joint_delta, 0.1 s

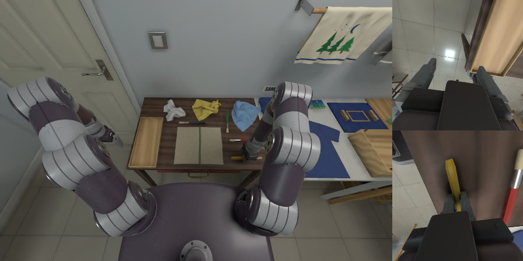R joints 17 47 29 105 1 -2 -109, 355 -278 795, 0 0 -100, 100 2 0, 17. L joints 38 36 23 94 0 27 -38, 376 437 909, 0 0 -100, 0 -100 0, 94. Torso joints 756. Base. Head 0 57. Camera 12 1 1618, 54 0 -84, 0 -100 0

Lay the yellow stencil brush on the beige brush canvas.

R495453538489504520501494 L501507478516500499499500 T497 B500500500
